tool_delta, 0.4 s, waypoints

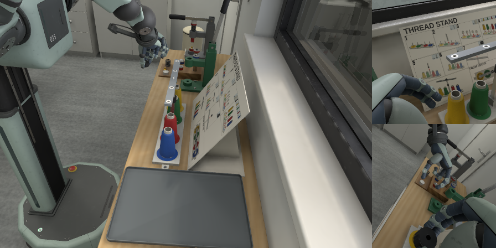R -109 391 801, -17 98 6, 31 -1 95, 21, tips 12 23 104, 19 56 105, 6 56 105, -9 37 47. L -94 455 1009, -4 76 -64, -100 -1 6, 42, tips 13 -12 104, 20 -67 105, 6 -67 105, -8 -34 56. Base. Camera 1430, 4 62 78, 100 -7 0

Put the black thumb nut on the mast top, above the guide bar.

R444512487501502482485t502519494i498489496m500492497r500500500 L547459496500504500501t500500500i500500500m500500500r500500500 B500500500
